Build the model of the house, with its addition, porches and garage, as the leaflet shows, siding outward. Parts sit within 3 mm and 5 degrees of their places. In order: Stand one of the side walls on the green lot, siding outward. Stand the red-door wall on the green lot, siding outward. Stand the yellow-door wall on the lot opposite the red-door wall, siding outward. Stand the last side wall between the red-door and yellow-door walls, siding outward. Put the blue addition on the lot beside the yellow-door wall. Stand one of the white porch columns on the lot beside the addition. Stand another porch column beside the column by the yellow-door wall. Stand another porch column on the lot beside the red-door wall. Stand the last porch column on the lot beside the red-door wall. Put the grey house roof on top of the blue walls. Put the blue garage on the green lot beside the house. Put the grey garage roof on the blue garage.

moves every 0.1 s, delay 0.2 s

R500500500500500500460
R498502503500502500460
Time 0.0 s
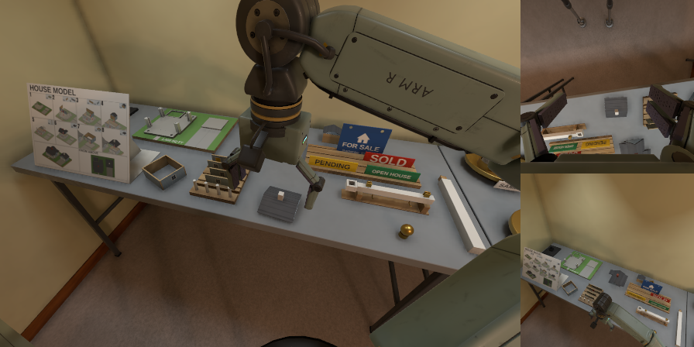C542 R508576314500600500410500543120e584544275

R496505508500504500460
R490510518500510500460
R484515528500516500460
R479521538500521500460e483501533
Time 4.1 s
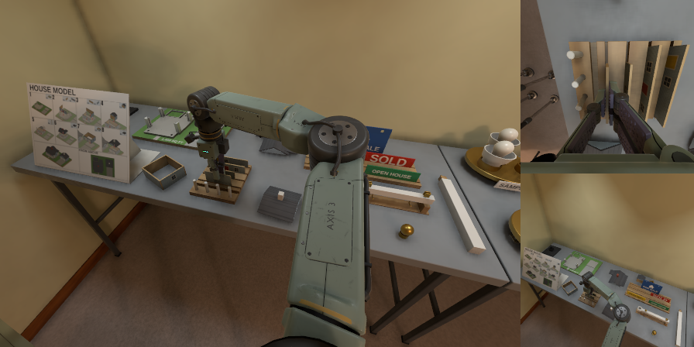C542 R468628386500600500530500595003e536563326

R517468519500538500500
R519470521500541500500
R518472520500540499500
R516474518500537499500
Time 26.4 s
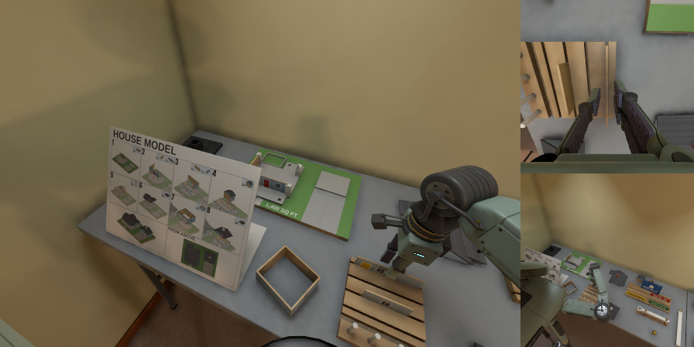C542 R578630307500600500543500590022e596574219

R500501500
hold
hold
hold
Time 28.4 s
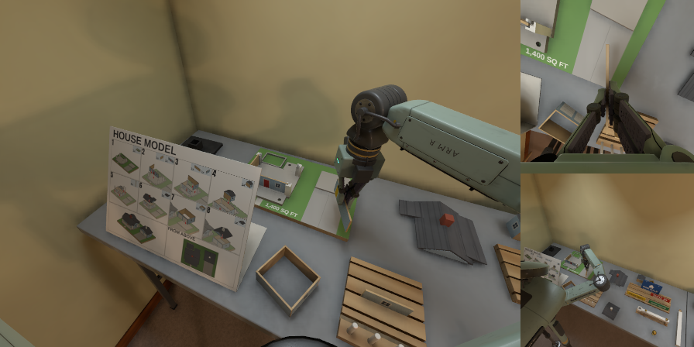C542 R554612345500600499599500486003e592554263

R471496547501546499500e476503549
R471497547500546500500e472499546
R470496547500547500500e466494545
R470496548501547499500
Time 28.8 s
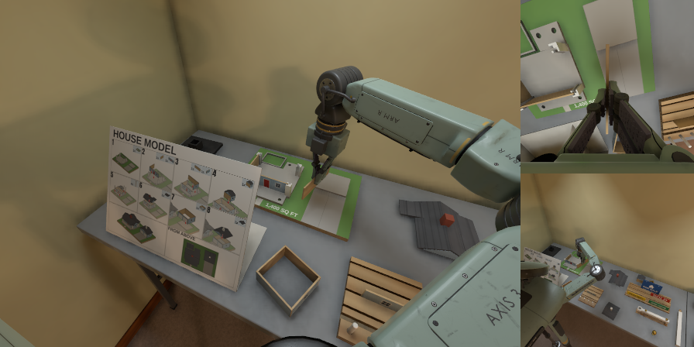C542 R541610365500600500569500427003e583554285

R472497546501545499500
R472499545501544500500
R475502542501541500500
R479508535501534499500
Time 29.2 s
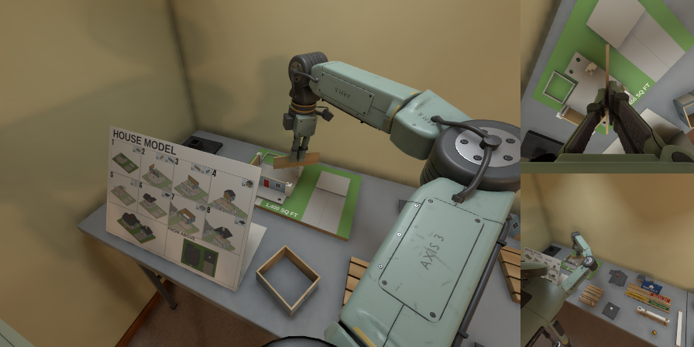C542 R529608385500600499509499400003e568552304

R485513526501526499500
R492515515501515500500
R498513506501506500500
hold
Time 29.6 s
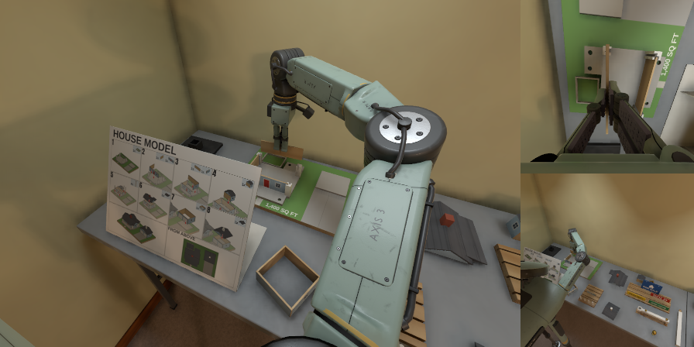C542 R519612400500600499458500409003e552555317

hold
hold
hold
hold
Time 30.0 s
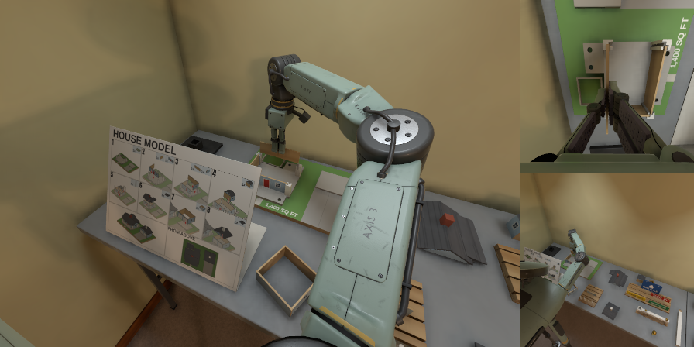C542 R519614401500600500455500410003e552556317

R500501500
hold
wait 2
R500502499
R500504499499500501500
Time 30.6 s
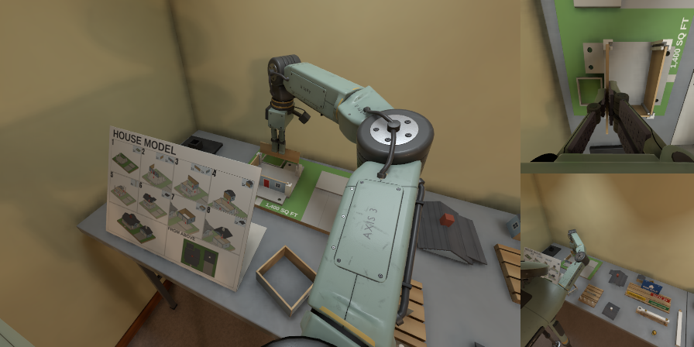C542 R519614401500600500455500410003e552556317

R500506499
R500508500
R500511500
R500515500
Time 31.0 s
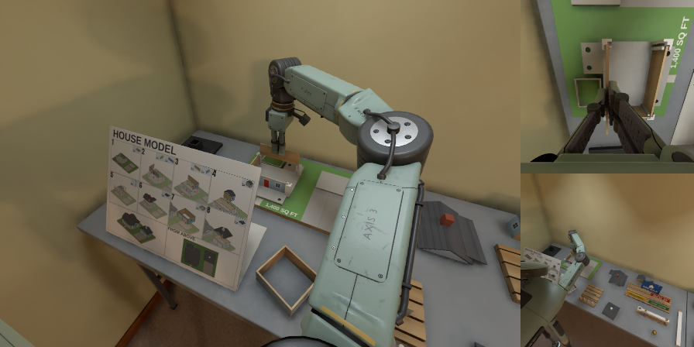C542 R519616401499600499455499410003e552557317

R500519500
R500520500
R500517500
R500512500
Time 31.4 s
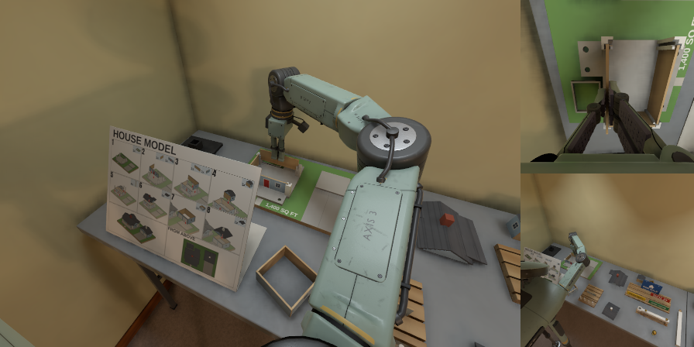C542 R519623401500600499456499410003e553560318

R500506500
hold
hold
hold
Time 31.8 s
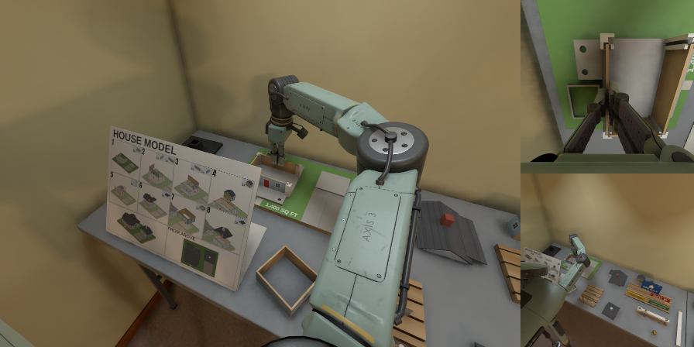C542 R519627401500600499456499410003e554562318

hold
R500501500500500500512
hold
hold
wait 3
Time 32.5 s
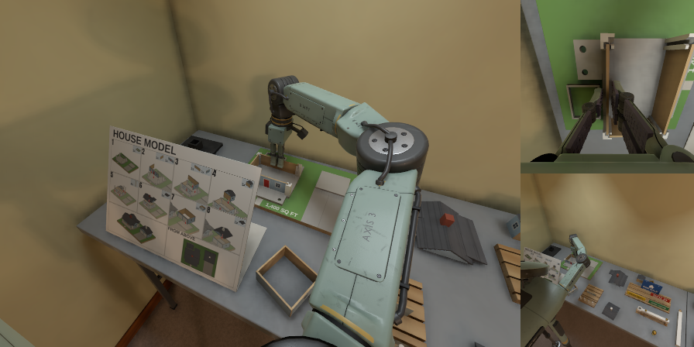C542 R519627401500600499456499410018e554562318

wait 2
R500493500
R500486499
R501478496
R505475491500500500504
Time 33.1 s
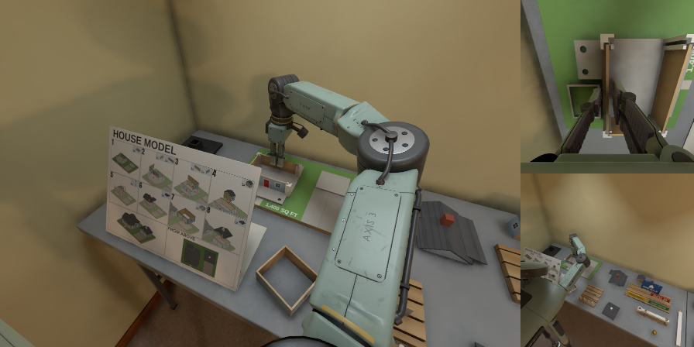C542 R519626401499600499456499410018e554562318

R512478476
R519484461
R524490449e544488459
R526495445500499500500e546499457
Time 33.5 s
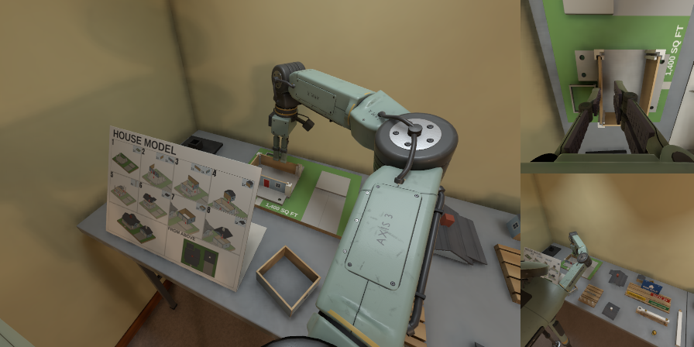C542 R523616391500600500456500410022e562553309

R527499443e544500452
R527500443e537496450
R526501443e532495447
R526502443e532510449
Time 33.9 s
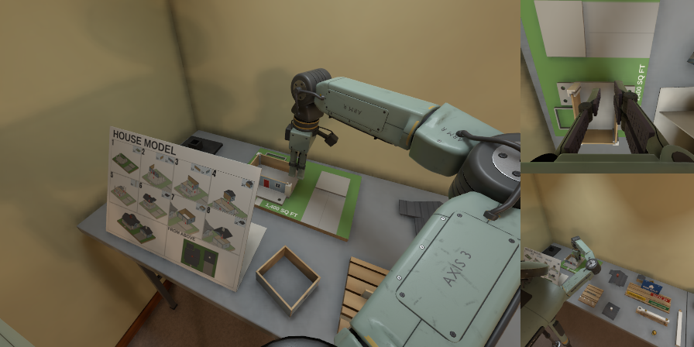C542 R533615371500600501456501410022e576553295

R527502443e530515447
R528502442e525511442
R527501441
R527501442
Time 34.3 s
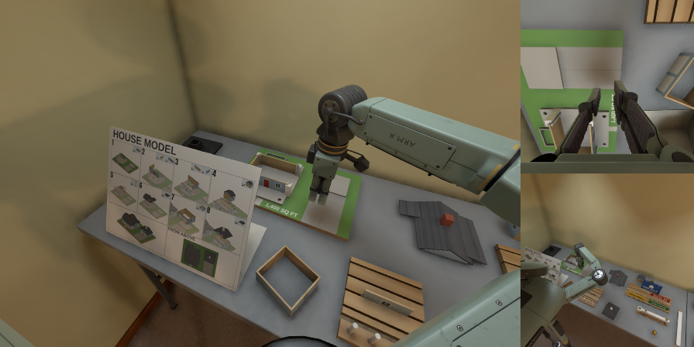C542 R544615347500600501456501410022e589555272

R527502443
R527502443
R526502445
R526504445
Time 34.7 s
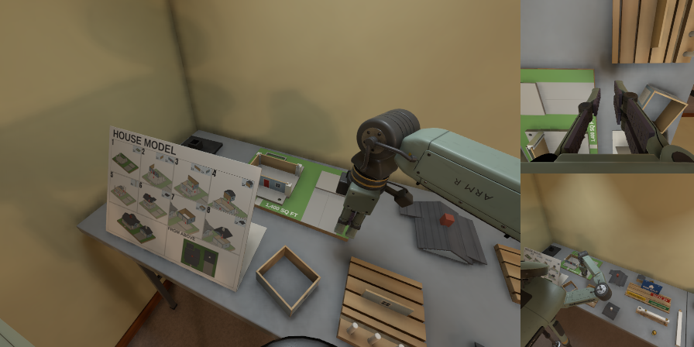C542 R555616323500600501456501410022e595556245

R523506450e489508437
R521508454499499500500
R518511462
R513514472
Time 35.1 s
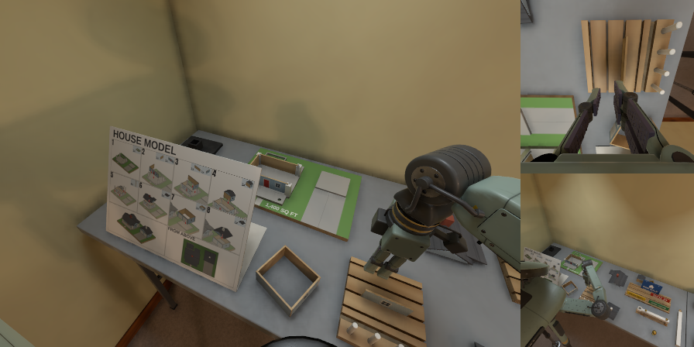C542 R566618298500600500457500410022e591561211

R508514485
R503512494
R501507499
hold
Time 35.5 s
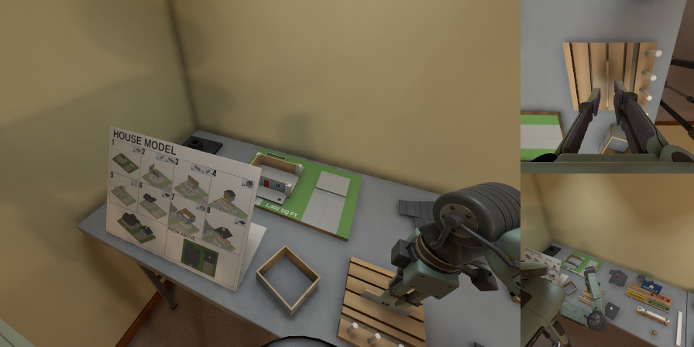C542 R570623290500600500457500410022e588565202

hold
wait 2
R500504500
R500510500501500500500
R500517500
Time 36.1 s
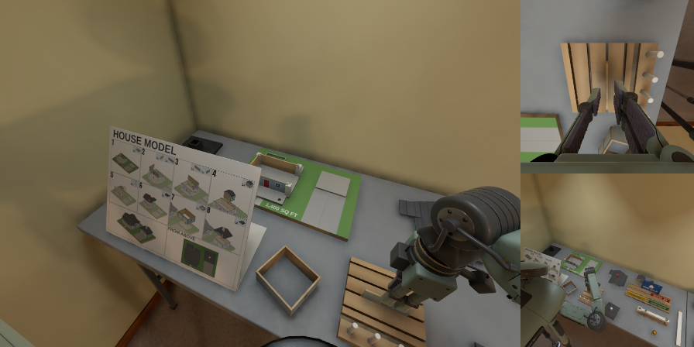C542 R570624290500600500457500410022e588566202

R500520500500500500478
R500517500
R500510500
R500505500
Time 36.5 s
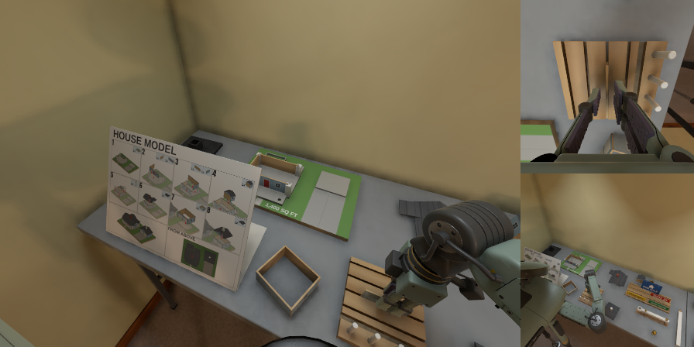C542 R570632290500600500457500410018e589569202

hold
hold
hold
hold
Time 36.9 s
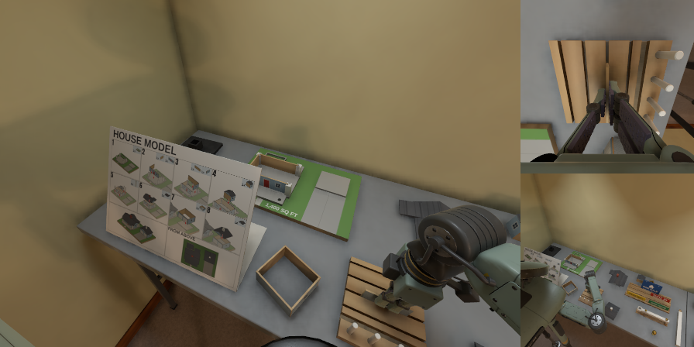C542 R570633290500600500457500410003e589570202

R500494500
R500487501
R497479507500497500500
R493475516500492500500
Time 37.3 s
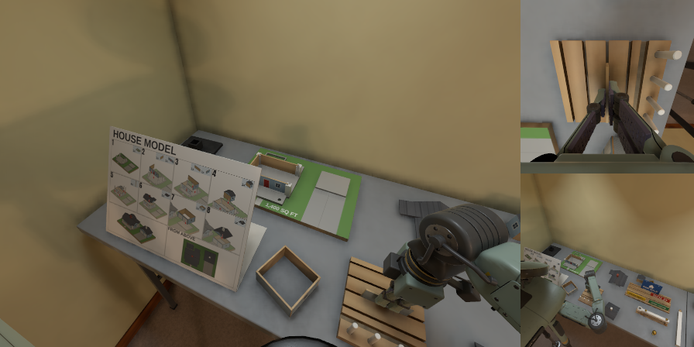C542 R570632290500600500457500410003e589569202

R486475531500485500500
R480479545500478500500e518491557
R476484554500473500500e518494569
R475488556500472500500e513496571
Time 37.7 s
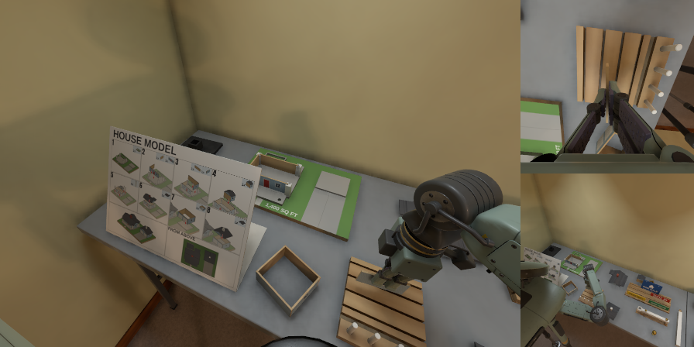C542 R566622300500600500472500404003e591564210

R475489557501472500500
R475490558501472500500
R475491558501472500500
R474491558501472500500
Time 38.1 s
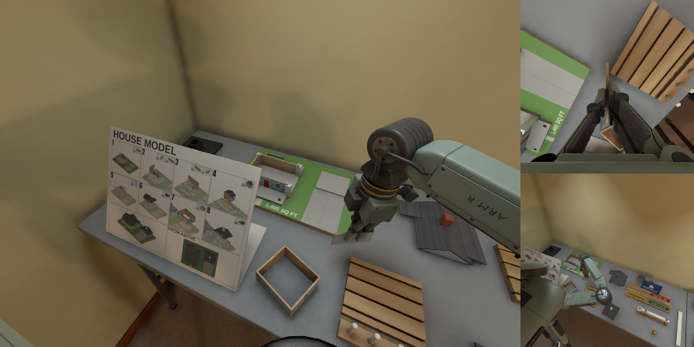C542 R554616326500600499517499401003e597561247

R475491558501472500500
R476492557501472500500
R476492557501472500500
R476493556501472500500
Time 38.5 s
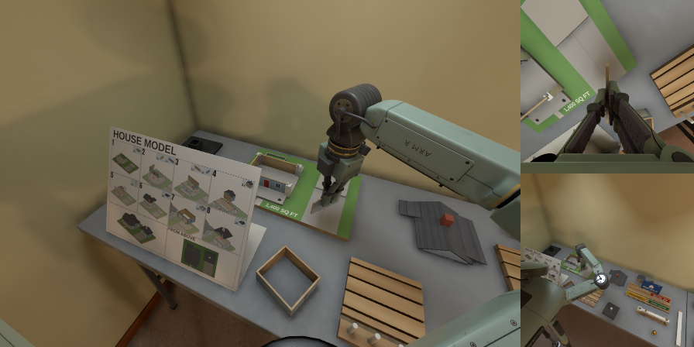C542 R543612350500600499555499416003e591561275

R477495553502474500500
R480498548502477500500
R484505540501480499500
R489511530501485499500
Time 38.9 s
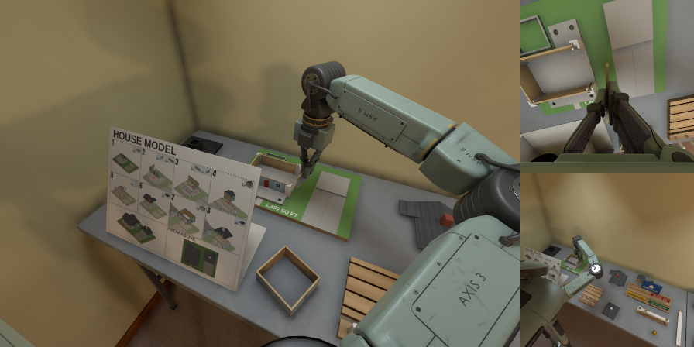C542 R534609370499600499580500440003e582561292

R494513518501491500500
R499511508
R501507502
hold
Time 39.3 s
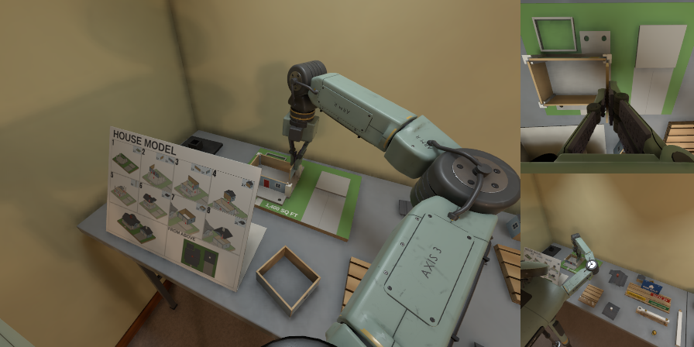C542 R530613381500600500590500456003e574564303

hold
hold
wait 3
R500502499
R500504499500499500500
